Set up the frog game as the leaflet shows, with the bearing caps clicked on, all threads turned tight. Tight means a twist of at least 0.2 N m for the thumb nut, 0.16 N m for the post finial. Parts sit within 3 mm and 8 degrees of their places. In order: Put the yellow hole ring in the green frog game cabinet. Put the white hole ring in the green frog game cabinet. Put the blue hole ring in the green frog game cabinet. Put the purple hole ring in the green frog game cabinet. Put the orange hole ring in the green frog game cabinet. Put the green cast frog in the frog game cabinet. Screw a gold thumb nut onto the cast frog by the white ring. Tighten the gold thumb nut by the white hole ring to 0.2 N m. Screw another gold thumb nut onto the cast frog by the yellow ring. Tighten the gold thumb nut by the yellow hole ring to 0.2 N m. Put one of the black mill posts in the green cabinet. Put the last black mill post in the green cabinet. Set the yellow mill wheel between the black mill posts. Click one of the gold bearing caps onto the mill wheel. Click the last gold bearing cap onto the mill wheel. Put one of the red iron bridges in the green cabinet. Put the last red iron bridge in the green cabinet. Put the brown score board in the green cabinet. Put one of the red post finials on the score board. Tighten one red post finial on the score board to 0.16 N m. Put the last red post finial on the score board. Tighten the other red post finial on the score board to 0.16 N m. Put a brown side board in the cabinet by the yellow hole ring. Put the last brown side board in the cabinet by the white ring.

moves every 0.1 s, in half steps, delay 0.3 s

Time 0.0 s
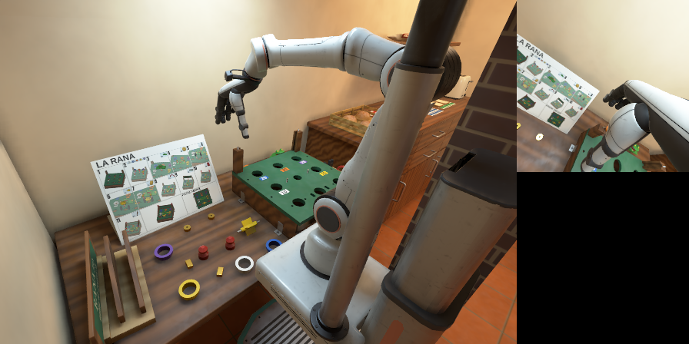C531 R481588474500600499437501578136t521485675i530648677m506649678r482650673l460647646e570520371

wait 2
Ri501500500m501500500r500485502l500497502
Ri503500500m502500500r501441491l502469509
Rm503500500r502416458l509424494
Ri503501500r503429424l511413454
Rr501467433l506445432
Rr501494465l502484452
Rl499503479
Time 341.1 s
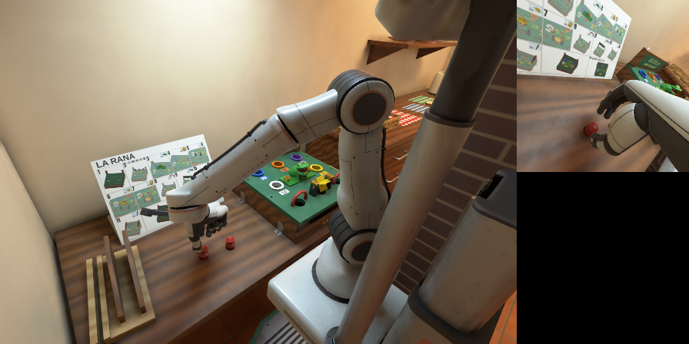C531 R463658403500600500510500599048t521532677i534601678m508601678r486557594l470555585e548533375

hold
R502502501
R502508501
R502520501
R500530500
R502536501
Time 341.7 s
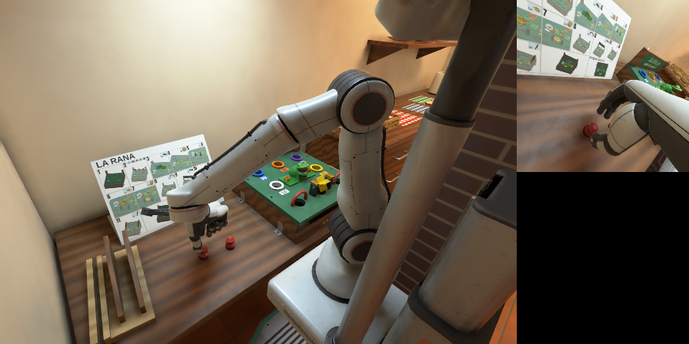C531 R463658403500600500510500599048t521532677i534601678m508601678r486557594l470555585e548533375

R501536502
R504528501
R502518501
R502510501
R502504501
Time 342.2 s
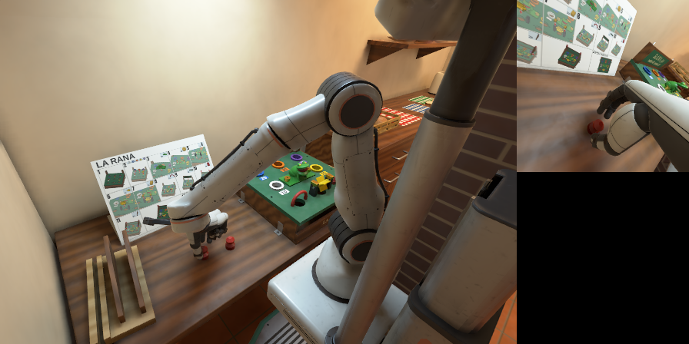C531 R463667403501600500510500599048t521532677i534601678m508601678r486557594l470555585e542535375

R502500501
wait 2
R500496500
R500490500
R502474501
R502460501
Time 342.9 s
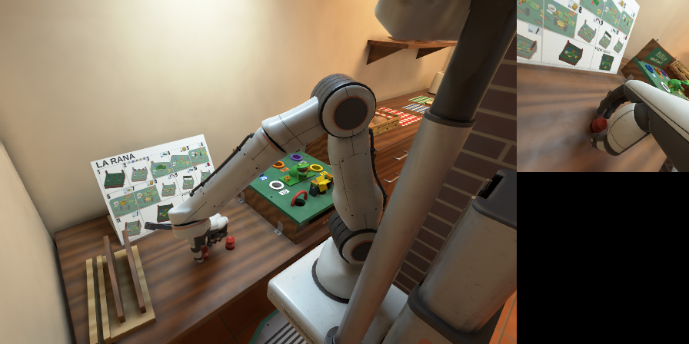C531 R463669403500600500510500599048t521532677i534601678m508601678r486557594l470555585e540535375

R502454501500502500500
R500456500
R501470498
R500484500
hold
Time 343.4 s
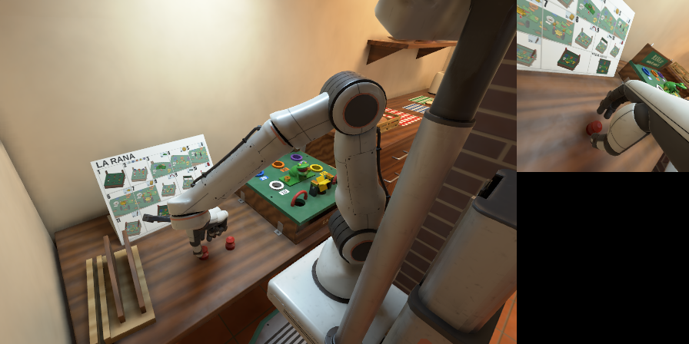C531 R463662403500600500511500599048t521532677i534601678m508601678r486557594l470555585e545534375

R502498501
hold
hold
R502504501
R502510501
R502520501
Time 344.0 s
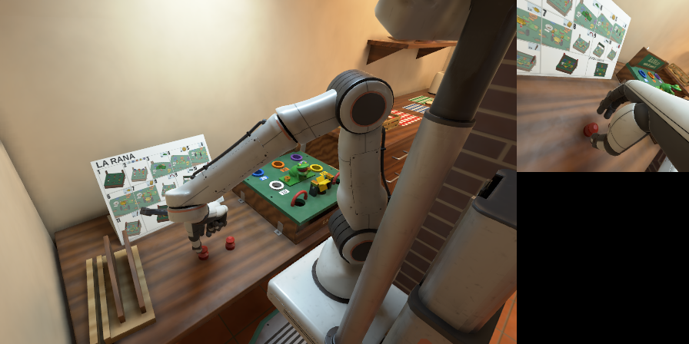C531 R463657403500600500511500599048t521532677i534601678m508601678r486557594l470555585e548533375

R502530501
R502536501
R501536502
R501528502
R502520501
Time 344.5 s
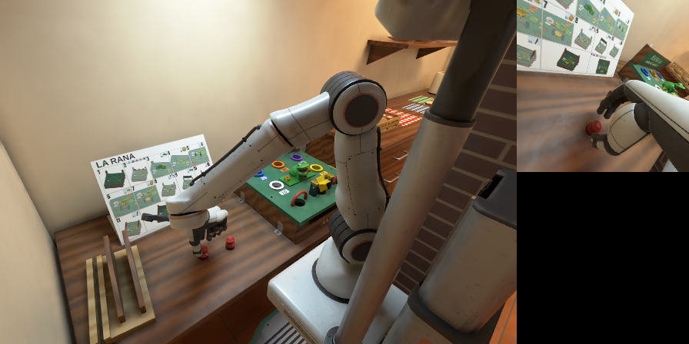C531 R463663403501600500511500599048t521532677i534601678m508601678r486557594l470555585e545534375

R502512499
R502504501
R502500501
hold
hold
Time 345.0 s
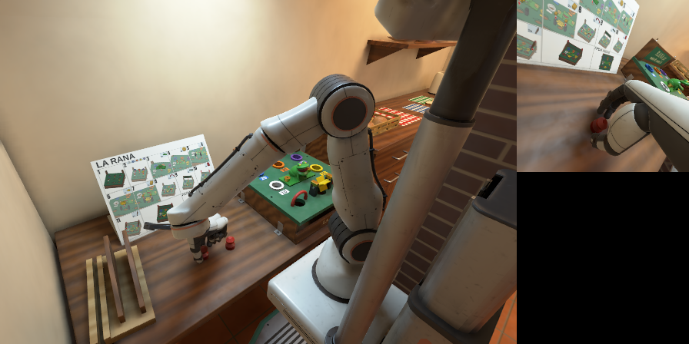C531 R463670403500600500511499599048t521532677i534601678m508601678r486557594l470555585e540536374

hold
Rt500506500i500496500m501496500
hold
Ri500496500m500496500
Rt500505500i500496500m500496500
Rt500504500i500496500m500496500
Rt500504500i500496500m500496500
Rt500505500i500496500m500496500
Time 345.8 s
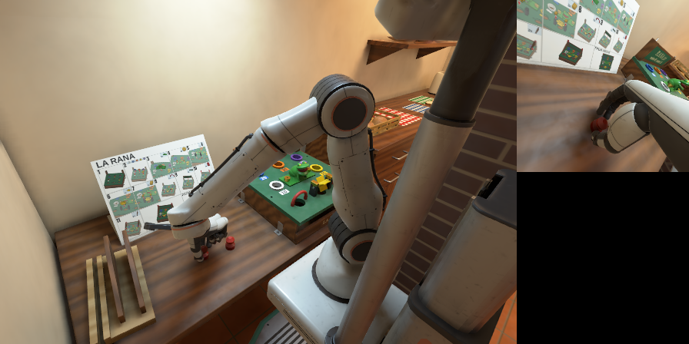C531 R463670403500600500511500599038t522537677i534597678m509597678r486557594l470555585e540536374

Ri500496500m500496500
Rt500505500i500496500m500496500
Rt500505500i500495500m500496500
Rt500505500i500495500m500496500
Rt499500500i500495500m500501500
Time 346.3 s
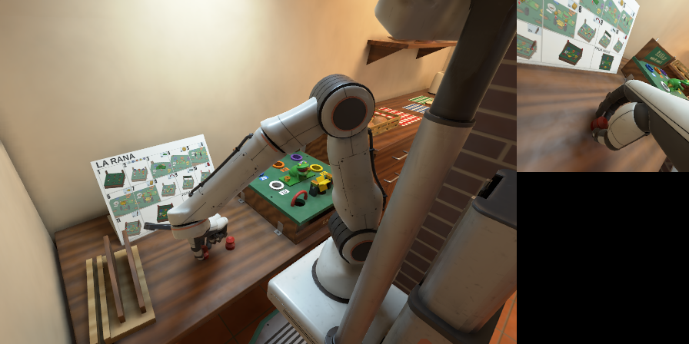C531 R463670403500600500511500599025t522544677i534591678m509591678r486557594l470555585e540536374

Rt500502499i499500500m500499500
Rt501512497i499497499m500495498r500501498l500500498
Rt502520494i498493497m499491497r500500496l501500496
Rt502516495i499493498m499492497r500500496l501501496
Rt502517495i499492497m499490496r500500496l501501496
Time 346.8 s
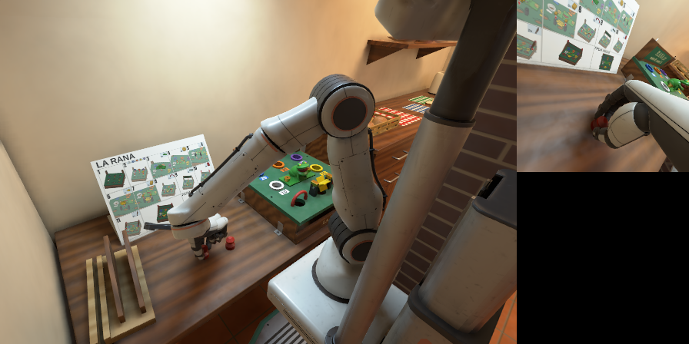C531 R463670403500600500511500599020t521546677i534586678m509589678r486557594l470555585e540536374

Rr500500496l501501496
Rt501515495r500501496
Rr500501496l500501497
Rr500501496l500501497
R502498501
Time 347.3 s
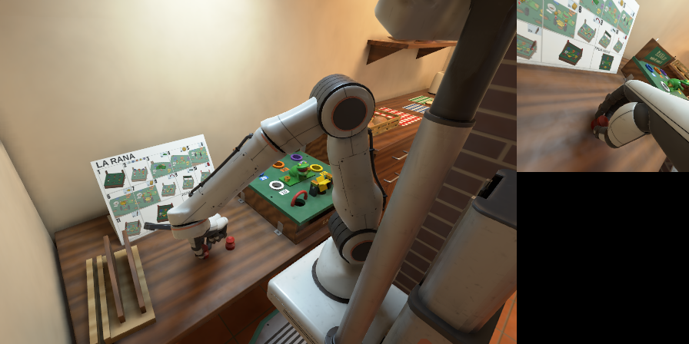C531 R463670403500600500511500599016t522550676i534586678m509589678r486557587l470557578e540536374

R501494502r499501496l500501497
R507484511
R514470521
R526460539r500502499l500501499
R537454557t502516495i498492498m500489495
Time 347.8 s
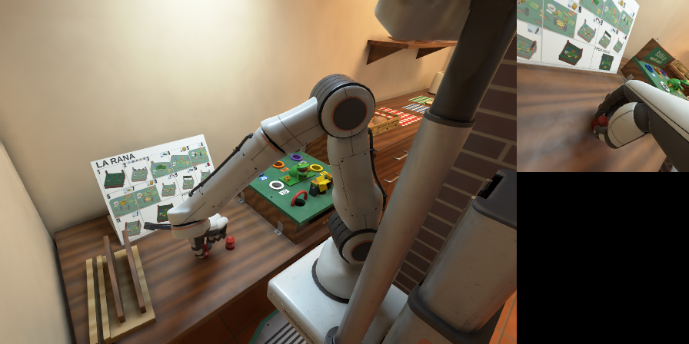C531 R463669403500600500511500599016t521550676i534586678m509589678r486558582l470558574e540535374

R545452570t502518494i498491497r500502499
R547452577502500499500t502520493i498490497m500487494r499502499
R551456580t502522492i498489496m499486493
R552462583m499486494
R553464585504502499500
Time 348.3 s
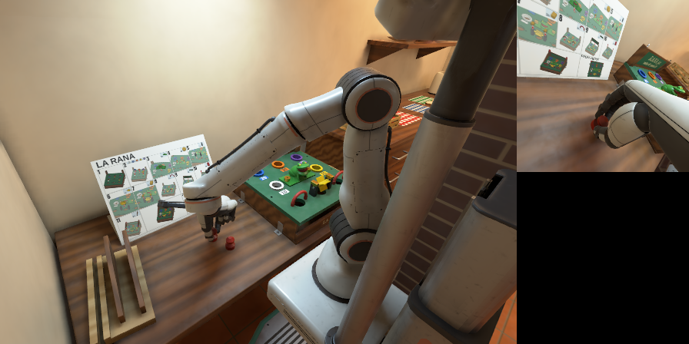C531 R470659415500600500511500599016t521550676i534586678m509589678r486560580l469559572e554532377

R552466583t503522493
R552466583504500499500
R553466585
R553466585505500497500
R553466585
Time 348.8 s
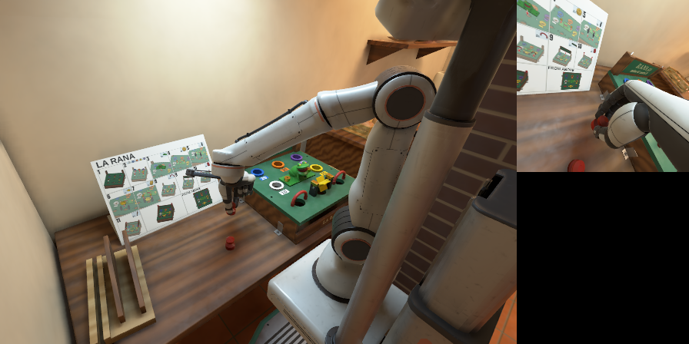C531 R484648438500600500511500599016t521550676i533586677m508589678r485561579l469560572e569530376

R552466583
R551466585
R551464585
R552466583505502497500
R551466585
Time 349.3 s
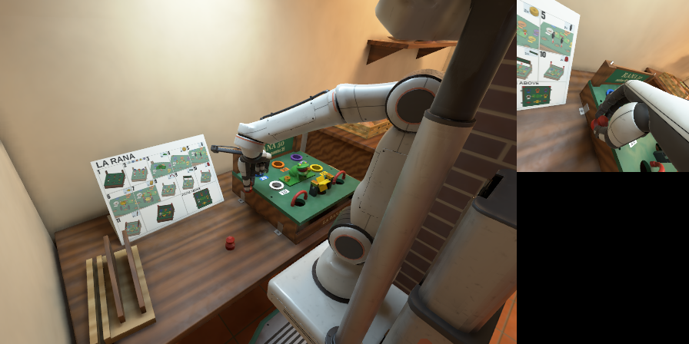C531 R499639461501600501511499599016t521550676i533586677m508589678r485561579l469560572e575531372

R551466585
R553466585504500499500
R553466585
R551466585
R551466585505500497500
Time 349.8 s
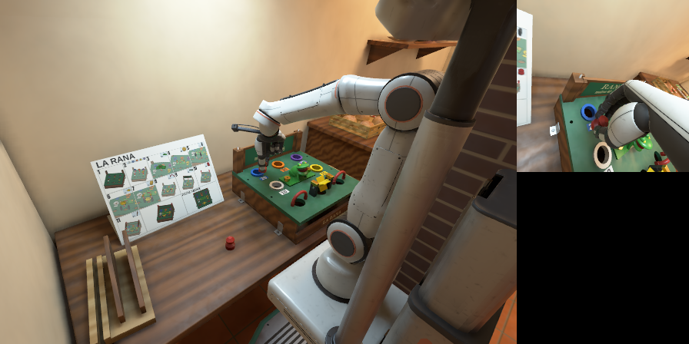C531 R513630484502600502511498599016t521550676i533586677m508589678r485561579l469560572e573531372

R551466585t502521493m500485493
R551466585
R551468585
R553468585504502499500
R551468585
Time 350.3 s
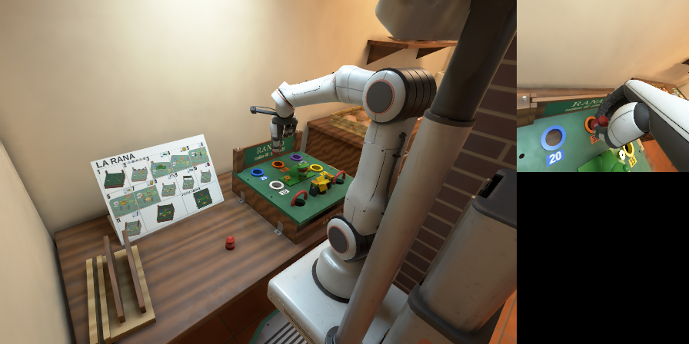C531 R527621507502600503510497599016t521550676i533585677m509589678r485561579l469560572e568531380

R553470585
R553472585505500497500
R551474585
R551476585
R549484578
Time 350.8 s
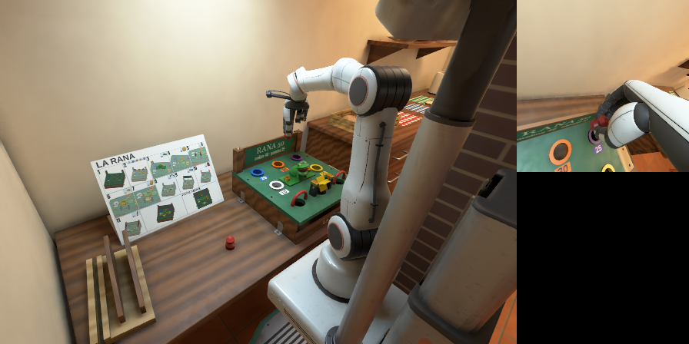C531 R542613530502600504511496599016t521550676i533585677m509589678r485561579l469560572e565533395

R540494562
R526506544
R512512522
R504510507
R500506500
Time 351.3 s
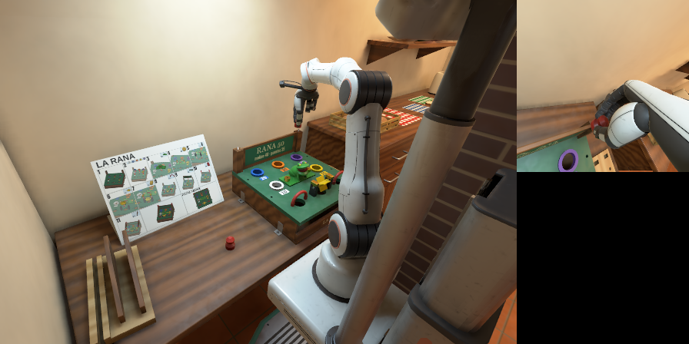C531 R555608552503600504511495599016t521550676i533585677m509589678r485561579l469560572e566538412

hold
R501498498502500499500
hold
hold
hold
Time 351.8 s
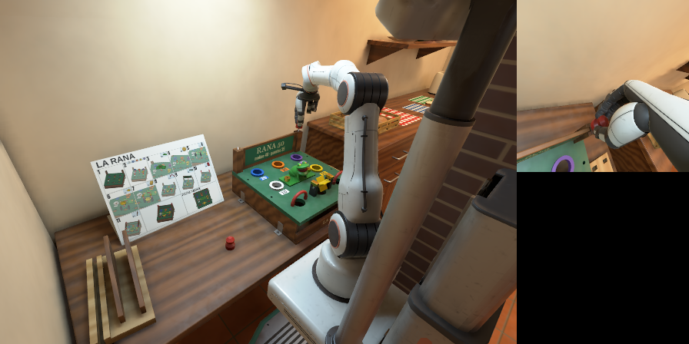C531 R557611555503600505511494599016t521550676i533585677m509589678r485561579l469560572e566540415

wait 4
R500498494t503521493i498490497m499484492
hold
R499496496
hold
hold
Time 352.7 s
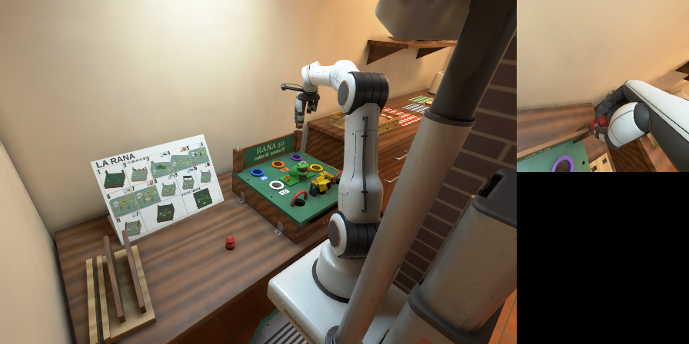C531 R557611555504600506511493599016t522550676i533585677m509589678r485561579l469560572e566539415

R501500498499500498500
R499502498497500497500
R498506499
R501510498
R501512498
R501512498
